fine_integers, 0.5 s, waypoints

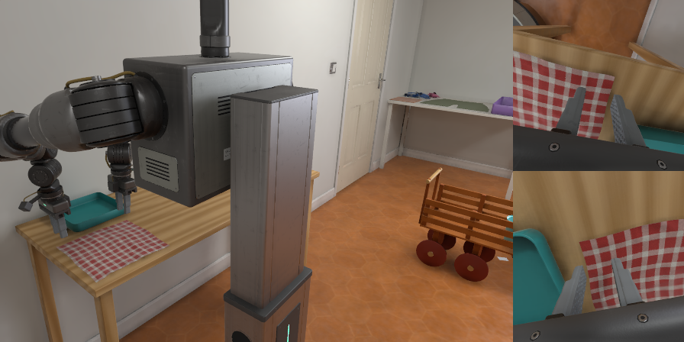R 578 -75 68, 0 5 -100, -100 3 0, 33. L 592 149 68, 0 -5 -100, 100 -4 0, 33. Base. Camera -520 623 692, 55 -76 -36, -80 -60 3
57778,-7464,6781,-21605,22287,581,3330,59207,14913,6796,22361,21539,-525,3294,0,0,0

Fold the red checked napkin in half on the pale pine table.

57887,-8082,1368,-21701,22361,372,3330,59259,14803,1437,22417,21597,-451,3294,0,0,3
